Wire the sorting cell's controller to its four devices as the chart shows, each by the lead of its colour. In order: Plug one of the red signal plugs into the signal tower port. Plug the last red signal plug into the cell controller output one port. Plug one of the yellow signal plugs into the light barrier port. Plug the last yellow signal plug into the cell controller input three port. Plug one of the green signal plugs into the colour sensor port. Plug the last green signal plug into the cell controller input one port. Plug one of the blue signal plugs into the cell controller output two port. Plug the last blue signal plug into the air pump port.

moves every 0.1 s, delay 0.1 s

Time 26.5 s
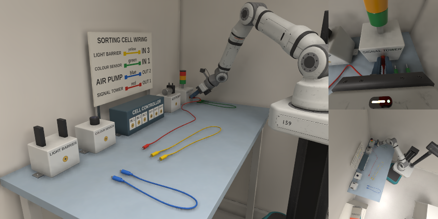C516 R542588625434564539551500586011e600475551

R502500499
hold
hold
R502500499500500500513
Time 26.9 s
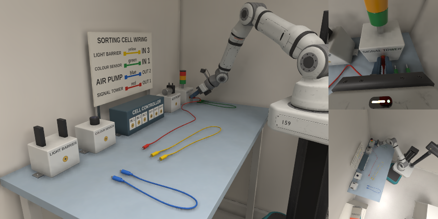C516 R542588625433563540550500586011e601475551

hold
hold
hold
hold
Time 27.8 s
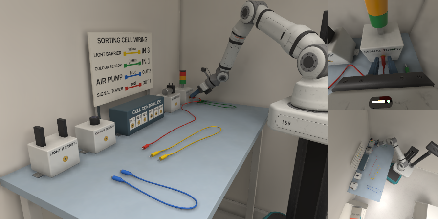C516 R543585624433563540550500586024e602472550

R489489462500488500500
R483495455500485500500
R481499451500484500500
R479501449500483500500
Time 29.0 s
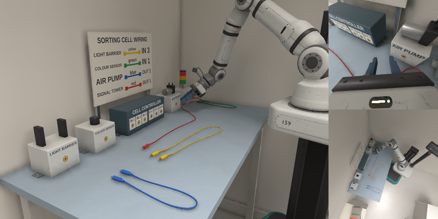C516 R522580567423563491488499599034e590461536

R480500450500483500500
R481500450500483500500
R481500450500483500500
R481500450500483501500
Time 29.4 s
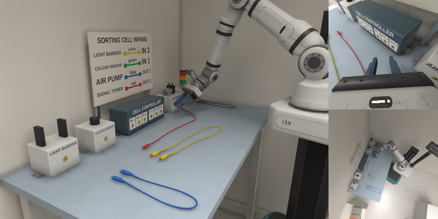C516 R514581545427563472464499593034e582460530

R480500450499483501500
R480500450499483500500
R481501450500484500500
R481501450500484500500
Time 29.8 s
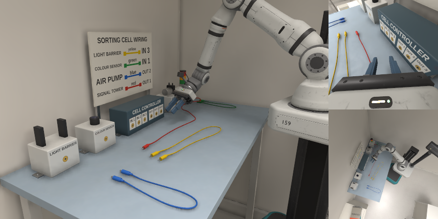C516 R505581524436563455442499581034e573461522

R481501450499485500500
R481501451500486500500
R482502451500487500500
R482503450500489500500
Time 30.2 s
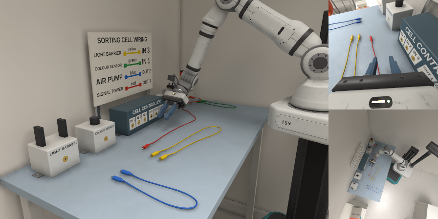C516 R497582502448563442425500567034e564463512

R482504451499490500500
R482504451500491500500
R485503458500492501500
R489502468500494501500
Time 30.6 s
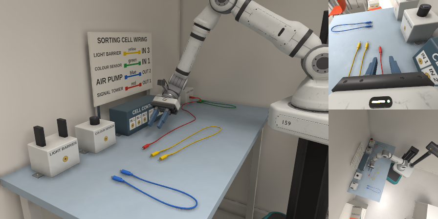C516 R489583481458563435416500554034e556466501

R493501482
R497500493
hold
hold
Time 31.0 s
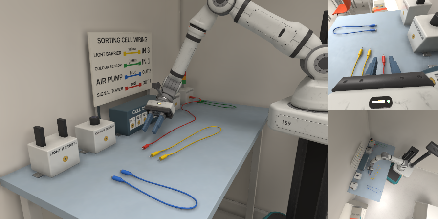C516 R486584472461563432413499550034e553467495

R500500500
R500501499
R497509495500499500500
R495518491
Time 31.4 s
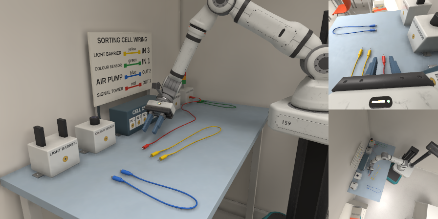C516 R486584471461562432413499550034e553467495

R494523490
R495522491
R496517493
R498514495
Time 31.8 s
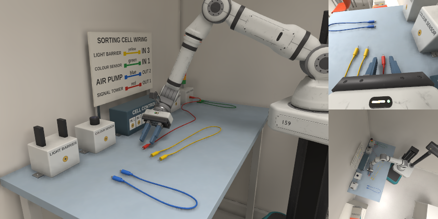C516 R483593467461562432413499549034e549474494

R499508498
hold
hold
R501500500500500500466
hold
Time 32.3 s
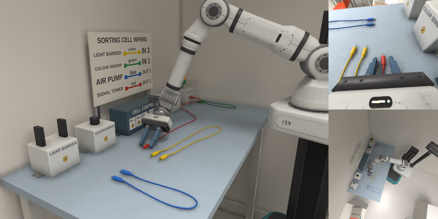C516 R483596466461562432413499549034e547478493

hold
hold
hold
hold
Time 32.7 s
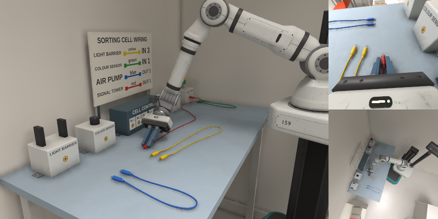C516 R483596466461562432413499549012e547477493

hold
hold
R500489501
R501478504500503500500
R504478517500513500500
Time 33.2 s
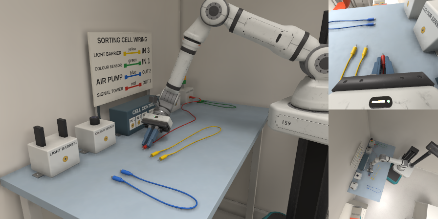C516 R483595466461562432413499549011e547476493

R508486529500523500500
R509493537500528500500
R509497539500530500500
R509499539500530499500
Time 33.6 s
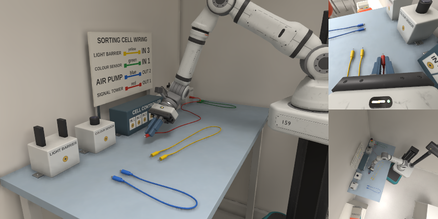C516 R485588477444562446430499572011e554467496

R509499539500530499500
R509499539500530500500
R509499539501531500500
R509499540501531500500
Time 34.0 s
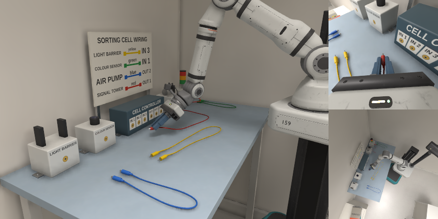C516 R489587494426562475468500595011e558462498

R509499539500530500500
R509499539500530500500
R508498539501531500500
R507499538501530500500
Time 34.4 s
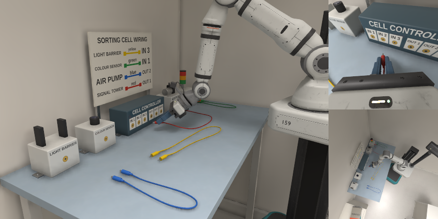C516 R493587511422562509512501599011e559460497

R504502536501527500500
R497506528500519500500
R491509519500510500500
R492507509500504500500
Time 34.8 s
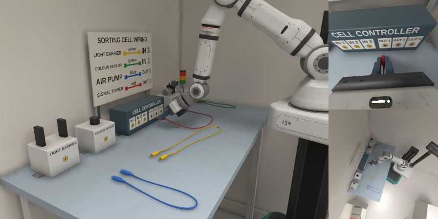C516 R495588526431562537547500588011e557461495

hold
R499499500
hold
hold
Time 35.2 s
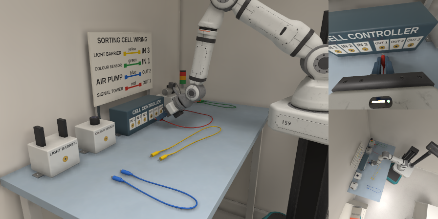C516 R493590528432562539550500586011e556464496

hold
R497497501
R494495503
R493495504
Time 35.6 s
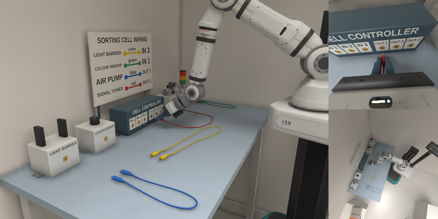C516 R493589528432562539550500586011e556463496

R494496504
R494497503
R494499503
R493500504
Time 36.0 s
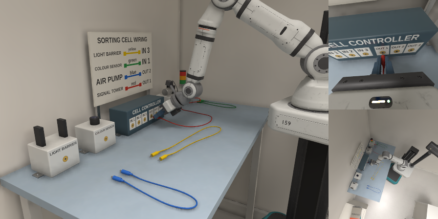C516 R490588530432562539550500586011e556463496

R491500505
R489500506
R488500507
R489500507
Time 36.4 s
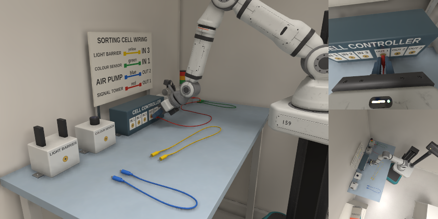C516 R488588531433563539550500586011e556463496

R491500505
hold
hold
R496500502
R501500500
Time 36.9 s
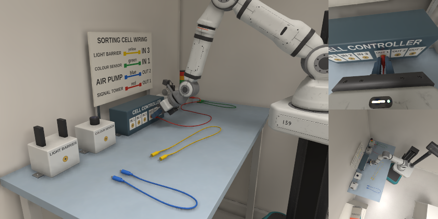C516 R487588531433564539550500586011e556463497

R502500499
hold
hold
R502500499500500500513
hold
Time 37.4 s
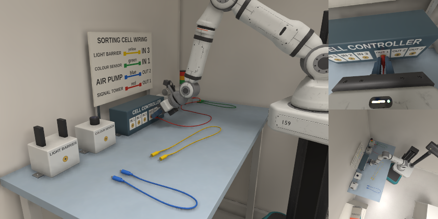C516 R487588531432562539550500586011e556464497

hold
hold
hold
hold
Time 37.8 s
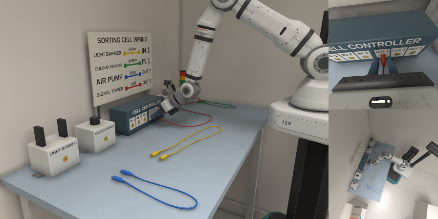C516 R488588531432562539550500586024e556464497

R502495499
R505486497
R506481489500495500510
R507483477500488500500
R505489466500480500500
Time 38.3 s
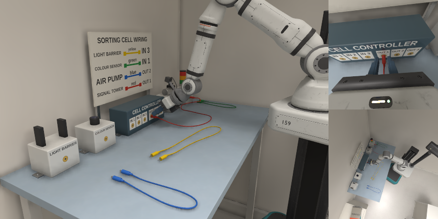C516 R489583529431562538548500588024e559459495

R503495458500475500500
R502500455500472500500
R502501453499471500500
R502501453499470500500
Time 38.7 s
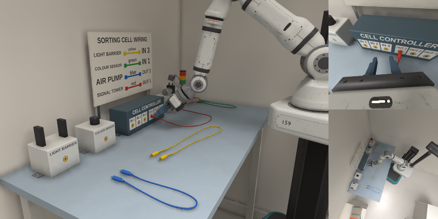C516 R491580512423562513516499599034e562455494

R502501453500470500500
R502501453500471500500
R502501452500471500500
R503501451499470500500
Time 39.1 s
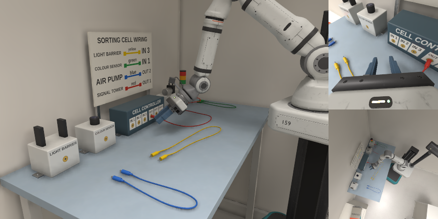C516 R492581492425563480474499597034e562455494

R503502450499471500500
R504504449500473500500
R504506448500475500500
R504506455499480500500
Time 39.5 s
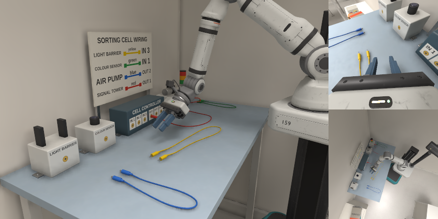C516 R494582471439563452438499578034e559457490

R504504467499487500500
R503503481500493500500
R501501492500497500500
hold
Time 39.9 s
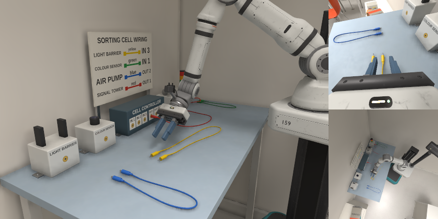C516 R495584456450563440422499563034e555460484

hold
hold
R497509495
R493519491500501500500
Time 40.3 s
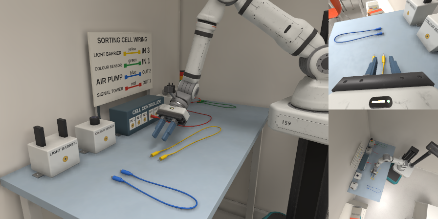C516 R495584456451563439422499563034e555460484

R492523489500502500500
R493521491
R496518494
R497514497
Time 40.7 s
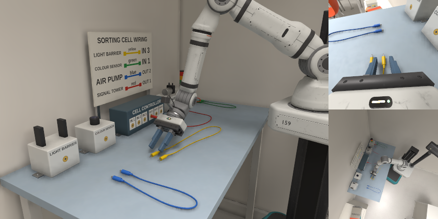C516 R492593451450563440423499564034e550467482

R498508499
hold
hold
R500500500500500500466
hold
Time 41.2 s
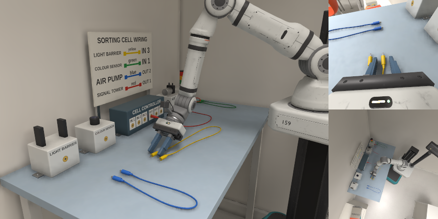C516 R491596451450563440423499564034e548471481

hold
hold
hold
hold
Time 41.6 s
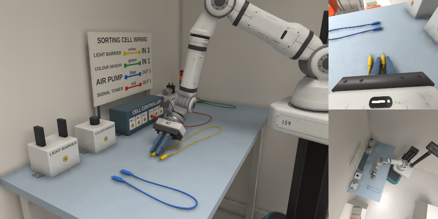C516 R491596451450562440423499564012e548471481

hold
hold
R499488499500501500500
R495478497500504500500
R482479490500513500500
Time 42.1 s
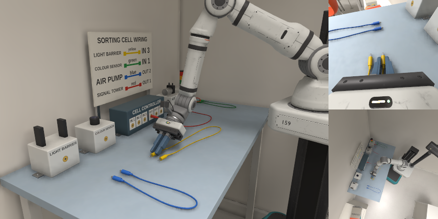C516 R491595451449562440423499564011e548469481

R467486482500523500500
R458493477500529500500
R458496476500531500500
R461499478500531500500
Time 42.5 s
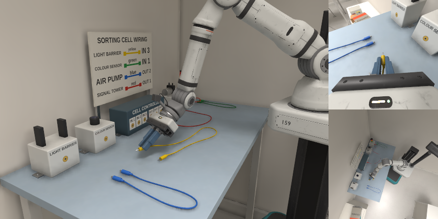C516 R479588444435562457445500583011e550464469

R462499479501529500500
R465499481501526500500
R469499482500524500500
R471499483500522501500
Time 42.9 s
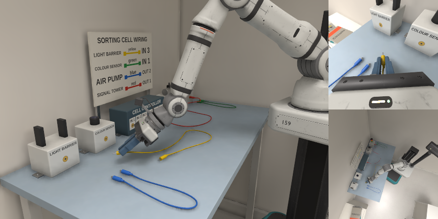C516 R462587436423563487483500599011e550468451

R472499483500521500500
R473499484500521500500
R473499484500520500500
R471500485500521500500
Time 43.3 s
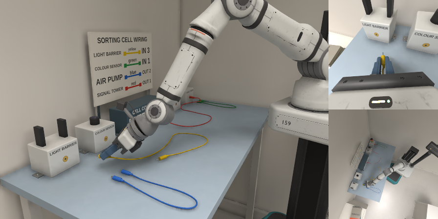C516 R450587429423562512515500599011e549476439

R467500485500523500500
R469503487500521500500
R475508494500513500500
R482508501500506500500
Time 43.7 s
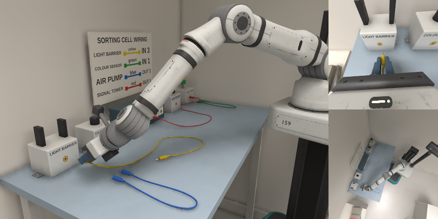C516 R437587422430562535545500589011e546493430

R491504503
R498501501500501500500
R500499500
hold
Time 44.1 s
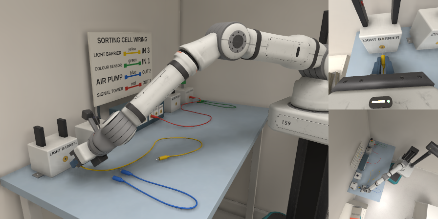C516 R432589423433563539550500586011e544501429

hold
R497497502
R494495503
R493496504
